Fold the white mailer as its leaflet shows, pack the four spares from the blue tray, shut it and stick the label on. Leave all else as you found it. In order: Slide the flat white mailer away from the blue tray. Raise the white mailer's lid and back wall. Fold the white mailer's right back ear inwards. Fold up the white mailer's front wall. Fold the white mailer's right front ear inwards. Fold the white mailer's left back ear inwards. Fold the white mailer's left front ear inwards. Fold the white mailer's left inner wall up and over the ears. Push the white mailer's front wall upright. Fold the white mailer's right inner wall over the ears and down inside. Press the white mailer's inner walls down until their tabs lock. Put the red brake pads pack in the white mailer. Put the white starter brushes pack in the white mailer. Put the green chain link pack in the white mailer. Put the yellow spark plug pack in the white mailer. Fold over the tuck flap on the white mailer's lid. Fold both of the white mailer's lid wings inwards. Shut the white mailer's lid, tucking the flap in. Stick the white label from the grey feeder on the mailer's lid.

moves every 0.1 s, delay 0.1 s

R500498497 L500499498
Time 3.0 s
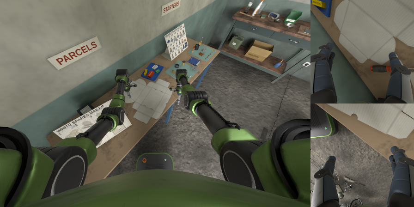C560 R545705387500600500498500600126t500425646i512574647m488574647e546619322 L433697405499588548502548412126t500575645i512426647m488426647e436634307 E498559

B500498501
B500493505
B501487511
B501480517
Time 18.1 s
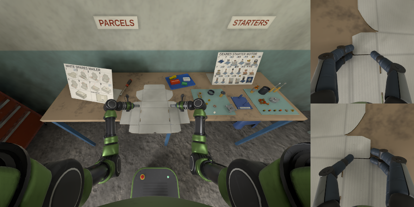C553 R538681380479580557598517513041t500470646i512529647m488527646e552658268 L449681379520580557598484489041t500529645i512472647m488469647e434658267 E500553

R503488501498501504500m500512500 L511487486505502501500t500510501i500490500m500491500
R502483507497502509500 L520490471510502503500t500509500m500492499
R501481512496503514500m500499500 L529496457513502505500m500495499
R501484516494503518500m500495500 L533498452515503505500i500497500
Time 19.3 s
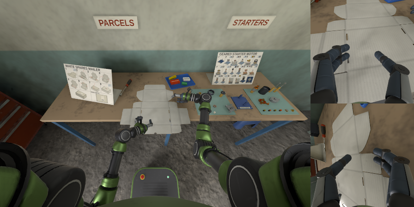C553 R538673394444569547576565495052t500465646i512534647m488535646e559652283 L475677343516554583597506478060t500539646i512462647m488462647e433658219 E500553

R500498523493504522500 L527500459513503504500
R500498522493505521500 L521500468511503503500
R500499518494504518500 L513500480
R500500514495503514500
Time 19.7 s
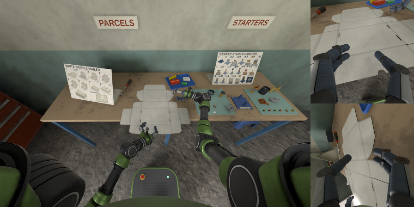C553 R537672402431557544558580486052t500465646i512534647m488535646e562647291 L484677330516543589596514476060t500539646i512462647m488462646e420652208 E500553

hold
R500499503
R500499500 L500499499
hold
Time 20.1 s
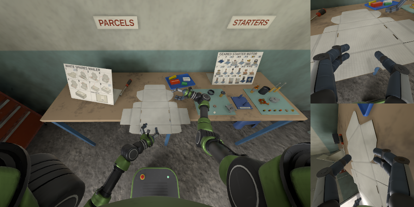C553 R537672405426552544549585482052t500465646i512534647m488535646e563644295 L485677329516541590596515476060t500539646i512462647m488462646e417651208 E500553

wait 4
R499498498 L500501499
hold
hold
hold
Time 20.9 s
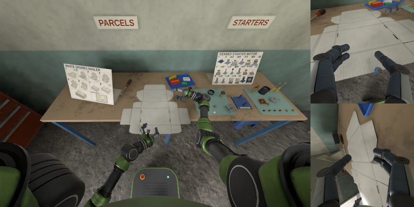C553 R537672405427552544550585483052t500465646i512534647m488535646e563644295 L485677329516541590596515476060t500539646i512462647m488462646e417651208 E500553

R499500499
hold
hold
L498505501
L497510503
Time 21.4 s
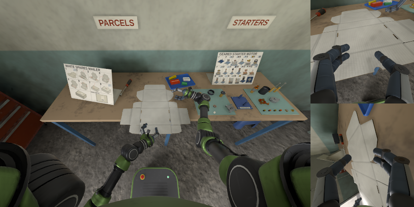C553 R537672405427552544550585482052t500465646i512534647m488535646e563644295 L485678329516541590596515476060t500539646i512462647m488462646e417651208 E500553

L497515504
L497516504
L498514503
L499512501
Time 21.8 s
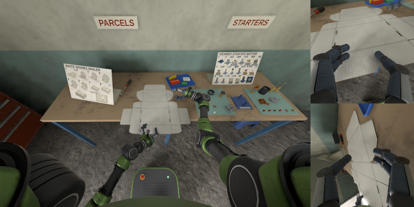C553 R537672405427552544550585482052t500465646i512534647m488535646e563644295 L484682330516541590596515476060t500539646i512462647m488462646e418652208 E500553

L500511500
L500513499
L500512499
R499499500t500504500i500496500m500496500 L500509499
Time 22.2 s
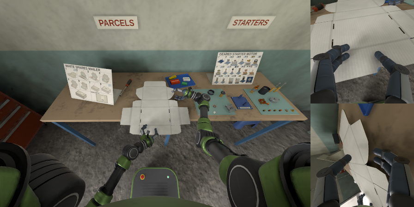C553 R537672405427552544550585482052t500465646i512534647m488535646e563644295 L484686331516541590596515476060t500539646i512462647m488461646e419652208 E500553

R495500503500500501500i500497500m500498500 L500505499m500501500
R490502508501501502500t500510498i500492499m500493499
R483504513t500503500i500498500m500498500 L499501499
R477505517502501503500t500499500m500499500
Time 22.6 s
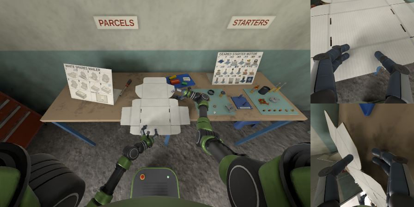C553 R535673406426551544548586483041t500472645i512529646m488530646e563644296 L484688331516541590596515476060t500539646i512462647m488461646e419652209 E500553

R472505517502500503500
R469505515502500503500i500501500 L500499499
R472503511502501503500 L503493500
R478502506 L507485502500500500500
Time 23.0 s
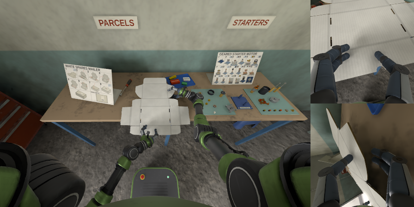C553 R526674412424547545545588484043t500469645i512529647m488530646e560640302 L484688331516541590596515476060t500539646i512462647m488462646e419652209 E500553

R486500502 L512474507
L516468512
L519471521
R499499499 L519479530
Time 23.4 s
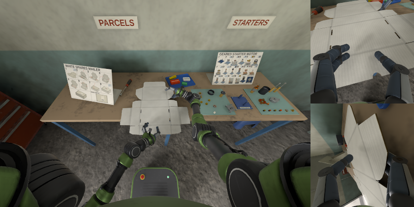C553 R522675413424546547544588485044t500469645i512530647m488530646e558639303 L488680333516541590596515476060t500539646i512462647m488462646e419653212 E500553

L519488536
L518494540
L518498542
L517502541
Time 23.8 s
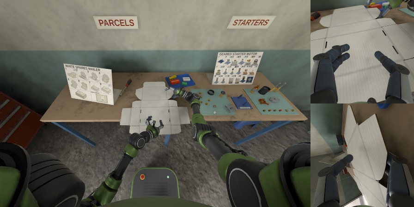C553 R522675413424546547544588485044t500469645i512530647m488530646e558639303 L494676345516541590596515476060t500539646i512462647m488462646e425658223 E500553

L514512535
L511522527
L506527516
L503524507
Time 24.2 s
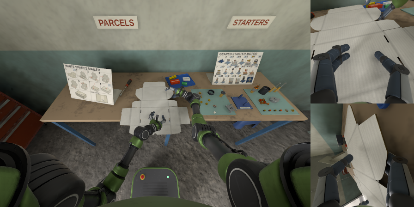C553 R522675413424546547544588485044t500469645i512530647m488530646e558639303 L499681356516541590596515476060t500539646i512462647m488462646e432660234 E500553

L500517501
Rm500498500
Lt500503501
Rm500497500
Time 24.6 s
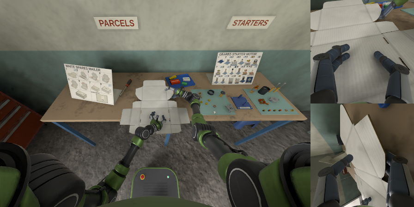C553 R522675414424545547544589485045t500469645i512530647m488532647e558639304 L500683358517539590596513476058t500537645i512462647m488462646e433661236 E500553

Rm500496500 Lt500504501
hold
R500497498502498501500t500502500i500499500m500498500 Lt500505501
R500493492507494502500t500506499i500495499m500495499
R501490488511491503500t500510498i500492498m500492498 Lt500506501
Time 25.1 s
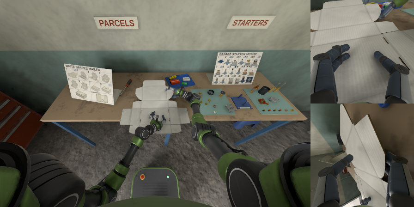C553 R522674413423544546544589487043t500470645i512529647m488532647e558639304 L500683358518539590596513476058t500537645i512462647m488462646e433661236 E500553

R501488484514489503500t500510498i500492499m500490498 Lm500500501
R501485483516489504500t500496501i500502501m500498500 Lt500506501
R501481481518489504500m500499500 Lt500507501
R501476477519489503500i500505501m500499500 L499512500
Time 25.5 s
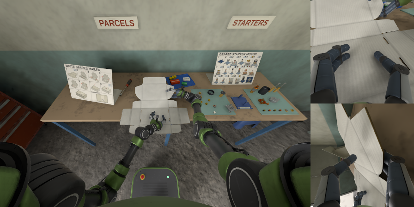C553 R522670408417534544541591506035t500475644i512526646m488530647e560637306 L500683358517539590596513476058t500537645i512462647m488463647e433661236 E500553

R501472473520488502500 Lt500507501
R501471468520488500500i500501500m500495499 Lm500499501
R501472464521488498500m500494499 Lt500508501
R501476461521489497500i500499500m500493499 Lm500498500
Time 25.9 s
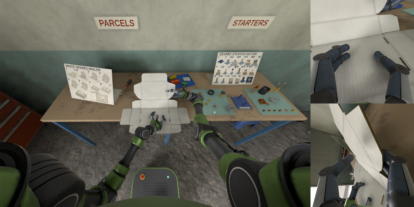C553 R522661400411524539537587532042t500471645i512529647m488532647e561639304 L500683358517539590596513476058t500538645i512462647m488463647e433661236 E500553

R501481459521490496500m500493499
R500487459521493494500m500493498
R499492461521497493500 Lt500509501
R498497463521501492500m500495499 Lm500497501
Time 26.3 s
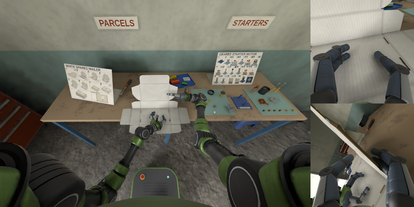C553 R522655387409520536538574555040t500471645i512528647m488528647e560645295 L500683358518539590596513476058t500538645i512462647m488463646e433661236 E500553

R498500465521504491500m500496499
R497503467520505490500
R497506469520505489500 Lt500510502
R497507472520504488500m500499500
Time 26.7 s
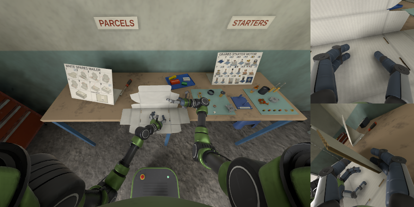C553 R521655376413520544548555569039t500471645i512528647m488525646e557653282 L500683359517539590596513476058t500538645i512462647m488463647e433661237 E500553

R497509474520503488500 Lt500510501m500496500
R497510476520502487500m500500501 Lt500511501
R497511477519502487500 Lt500511500
R498512478519502487500m500500499
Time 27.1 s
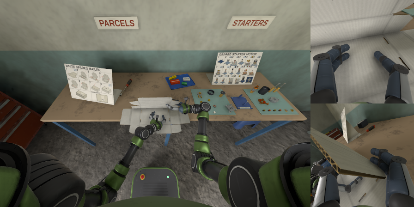C553 R521658367418521552557530577039t500471645i512528647m488527647e555657270 L500683359518539590596512476059t500538646i512462647m488461647e433661237 E500553

R498513479520501488500m500499499 Lt500512500m500499500
R499514480521500490500
R500516481522499492500m500499500
R501517482522499493500 Lm500499500
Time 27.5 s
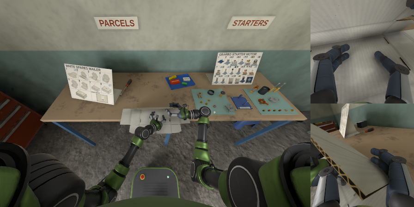C553 R520662361421519558560504580040t500471645i512528647m488528646e553660261 L500683359518539590596512476060t500539646i512462647m488461647e433661237 E500553

R501518483523499494500
R501515487519499495500 Lm500500501
R501510492512499497500
Lt500512500
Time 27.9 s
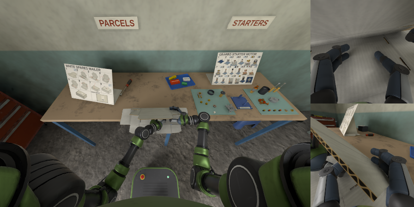C553 R520667356421510561558481579040t500471645i512528647m488529647e551661254 L500683359518539590596512476060t500539646i512462647m488461647e433661237 E500553

hold
R500501500m500496499 Lm500500499
R500499502498501500500
R500499503497501500500m500495499
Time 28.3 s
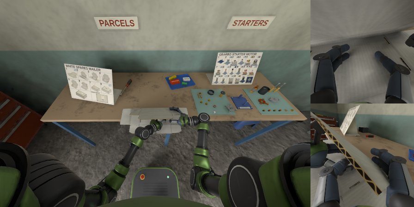C553 R520667355421508560558478579041t500471645i512528647m488530647e551661253 L500683359517539591596513476060t500539645i512462647m488461647e433661236 E500553

R501499503 Lm500501500
Rm500495499 Lt500512501
hold
hold
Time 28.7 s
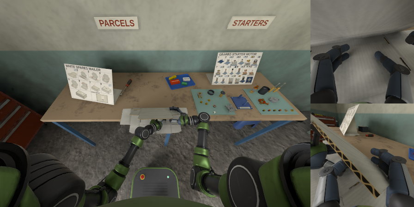C553 R520667356421510561558479579040t500471645i512528647m488528647e551661253 L500683359517539590596512476060t500539645i512462647m488461646e433661237 E500553

R500492509492501502500
R500484519484501504500i500500499
R500478531478501506500 Lm500502501
R500477540476501507500
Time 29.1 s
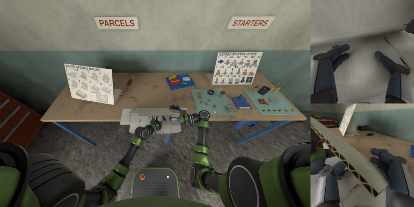C553 R520664359421514560559489580039t500471645i512528646m488526646e551661256 L500683359517539590596512476060t500539645i512462647m488461646e433661237 E500553

R500479545477501508500i500501500m500499500
R500483548478500509500m500502500
R501489548480500511500i500501501m500503501
R502494547480499512500 L501512500497500503500t500516500i500496500m500497500
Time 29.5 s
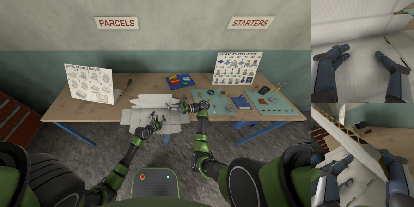C553 R520658373420522556559515579039t500471645i512528646m488526646e555657271 L500683359517539590596513476060t500539645i512462647m488462647e433661237 E500553

R503500544481499513500 L501509500494499503500t500519500i500494500m500494500
R504504539481499513500t500504500i500496500m500496500 L501505500489498503500t500520500m500493500
R507505529480501510500i500495500m500495500 L499501501483496503500t500520499m500493499
R511504519478502508500t500504500i500499500m500495500 L496497501478494503500t500518498m500498499
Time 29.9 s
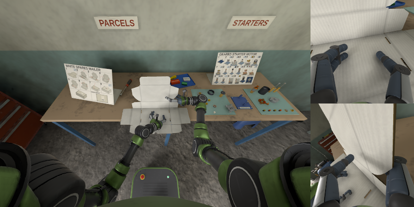C553 R521657386416521549554540574037t500473645i512528647m488526647e558651286 L500683359516545588597511477071t500545646i512457647m488457647e434661237 E500553

R514502511477504506500t500504500i500502500m500496500 L492495501476493502500
R515501507477504505500i500497499m500498499 L489493502475492502500t500509499m500501500
R515501506476505504500t500508498i500491498m500493498 L486493503476492501500t500493501i500504500m500505501
R515502507476505504500t500502500i500495500m500499500 L484493504476492500500t500478501i500511499m500511500
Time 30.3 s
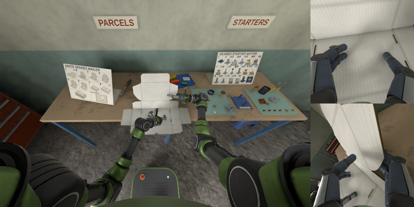C553 R525659390416529546552564556026t500479645i512523646m488520646e560647291 L496682359508569572598507482084t500558645i512457647m488457646e438661246 E500553

R515503507476505504500t500499501i500500501 L483495504476493500500t500469498i500518497m500517498
R515503507477504505500t500504499i500498500m500497500 L483496505475493500500t500499500i500495500m500496500
R515503506477504505500t500499500i500499500m500501500 L484497505475493500500t500503500i500491501m500492501
R516504506476504505500 L484498505475492500500t500507501m500490501
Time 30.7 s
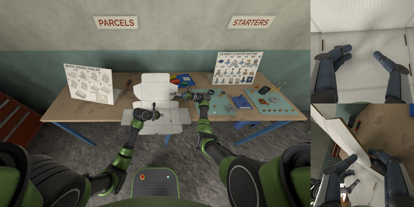C553 R530660393416535542551577537022t500481645i512521646m488518646e562646293 L492681360504584554599503488059t500540645i512464646m488464646e441660254 E500553

R516504505476505504500t500497501 L484499505476492500500t500503500i500495500m500495500
R516504504476505504500 L484499505476492500500t500502500
R515505503477504504500 L484499505476493499500
R516505502477504505500 L484499505477493499500
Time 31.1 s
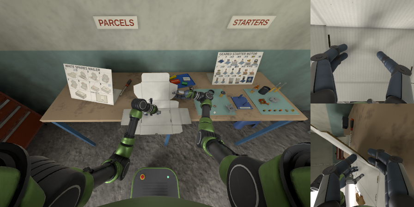C553 R535662394416541535548587512025t500478645i512521646m488520646e564644294 L486681361501596529600500496071t500545646i512457647m488457647e444658266 E500553

R516505502477504505500 L488503504483495500500
R516505502476505505500 L493508502
R516505501476505504500 L498512500
R517507500477504503500t500504500i500497500m500496500 L499513499499500500500
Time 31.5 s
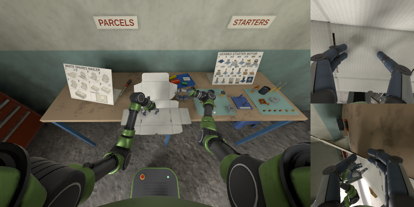C553 R540664395415545528543589486025t500478645i512521646m488520646e566643296 L483683362500599511600500501071t500545646i512457647m488457646e445655276 E500553

R520515496482503496500t500505500i500496500 L499512498
R520525493487501488500t500505500i500496500m500496500
R511536493491499481500t500505500i500496500m500496500 L499511498
R499539495494498480500t500505500i500496500m500496500
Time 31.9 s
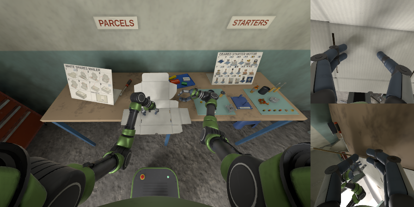C553 R547670394418554520546582468016t500483645i512517646m488516646e569641298 L483683363499599511600501501071t500545645i512457647m488456645e445655278 E500553

R493530498496498485500t500505500i500496500m500496500 L499511498t500501500m500500502
R494517499498499491500t500505500i500496500m500496500
Rt500505500i500496500m500496500
Rt500505500i500496500m500496500 Lt500501501m500499503
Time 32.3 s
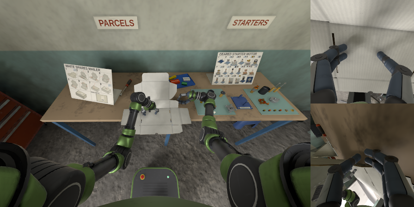C553 R546679393428567516559573465006t500489645i512513646m488512646e568641298 L483683363499599510600501501071t500545645i512457647m488456645e446655278 E500553

Rt500505500i500496500m500495500
Rt500503500i500496500m500495500
Ri500496500m500495500
Ri500495500
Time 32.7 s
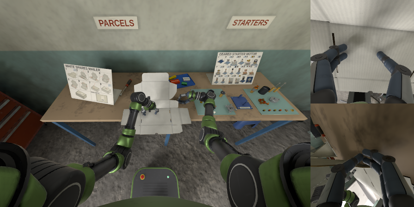C553 R546679393428568516560572465000t500494645i512508646m488507647e567642298 L483683363499599510600501502071t500544646i512457647m488456646e446655278 E500553

R499500501t500506497i500497498m500496498 Lt500502500
Rt500513494i500492496m500491496
Rt500519489i500487493m500486492
Rt500513493i500491496m500490495
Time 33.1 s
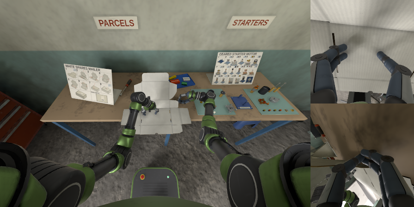C553 R546679394428568516560572465000t500498644i512505645m488504646e567641298 L483683363498599510600501502071t500545645i512457647m488456646e446655278 E500553

Rt500505498i500496499m500495498
Rt500498500i500501500m500501500
Rt500499500i500501500
R493501500
R483503499500501500500 Lm500498502
R480503487m500499500 Lm500498503
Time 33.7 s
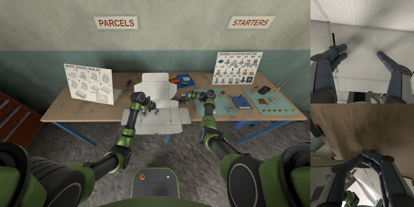C553 R545680394428568516560572465000t500497644i512506646m488505646e567641298 L483683363498599510600501502071t500545645i512457647m488456646e446655278 E500553

R485498468
R491492454 Lt500503501
R492486451i500499500
R487483455 Lm500497502
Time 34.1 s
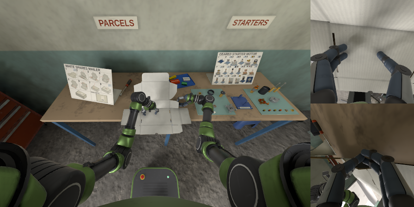C553 R541679384428568517560572465000t500497644i512506646m488505646e563648289 L483683363498599510600502502071t500545646i512457647m488457647e446655278 E500553

R479482462t500504498i500497499m500496498 Lt500503500
R473483470501499498500t500512494i500491496m500489495
R472487480502497495500t500519489i500485493m500484492
R473491488504496492500t500518490i500486493 Lm500497501
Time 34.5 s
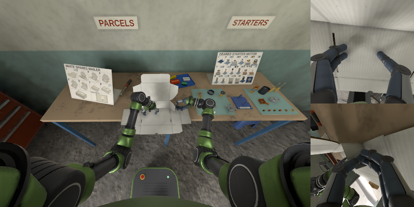C553 R533673372430569517562571466000t500500643i512504645m488504645e557656274 L483683363498599510600502502071t500545646i512457647m488457647e446655279 E500553

R475494493505496490500t500513493i500490495m500489494
R472495497507495488500t500508496i500493497m500492496
R467497501509495485500t500504499i500497499m500496499 Lm500496501
R464499506510495482500t500498501i500502500m500501500 Lt500503499
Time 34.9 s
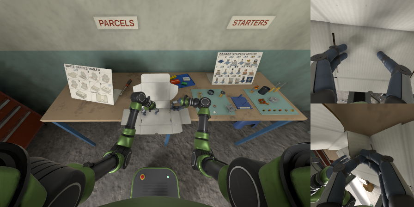C553 R526671370437575518570566473000t500500643i512504645m488504646e555657273 L483683363498599510600501502071t500545646i512457647m488456647e446655278 E500553

R464503510511495481500t500497500i500501500
R468506514511496482500t500498500i500501500
R473508515511496484500 Lt500503500
R479509515509497487500t500502499i500498499m500497499
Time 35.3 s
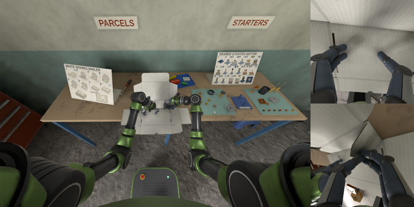C553 R515673374453584525584552484000t500498644i512506646m488505646e550656273 L483683363498599510600502502072t500546645i512457647m488456646e446655278 E500553

R485510513507498489500t500503499i500497499m500496499 Lm500496502
R490508510505499493500t500504499i500496499 Lt500502501
R494505507t500505498i500496498m500495498
R499497502t500506498i500495498m500494498
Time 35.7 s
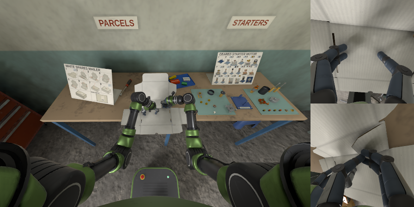C553 R511676378462587531590543489000t500498644i512505646m488504646e548656275 L483683363498599510600502502072t500546645i512457647m488456646e446655278 E500553

R506485498t500506497i500494498m500493497
R513475497t500499500i500499500m500499499
R518469500i500501500
R523470493502499499500t500499500m500500499
